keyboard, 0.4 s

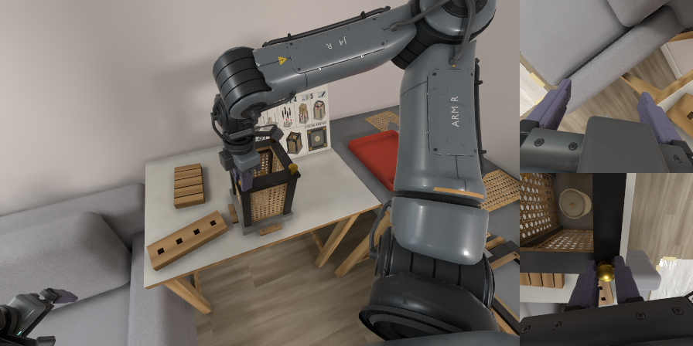R -44 417 340, 0 100 0, 53 0 -85, 24. L -469 556 55, -19 96 18, 45 -7 89, 94. Base. Head -63 48. Camera 683, 0 75 66, 100 0 0

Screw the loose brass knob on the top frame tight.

R> e47 x24
